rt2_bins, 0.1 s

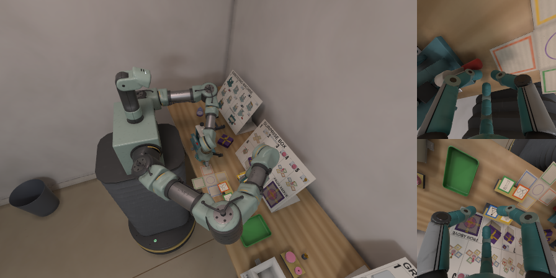R 463 -339 220, 0 0 -100, 0 100 0, 44, tips 0 -30 146, 26 15 147, -26 15 147. L 332 -11 34, -2 23 -97, 9 -97 -23, 20, tips 0 18 146, 15 -9 147, -16 -9 147. Base. Camera 122 -667 1008, 22 63 -75, 96 -29 4

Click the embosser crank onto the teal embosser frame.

0 128 128 128 128 128 128 176 128 128 128 128 128 128 128 128 128 131 128 128 128 128 128 220 128 128 128 128 128 128 128 128 128 128 128 128
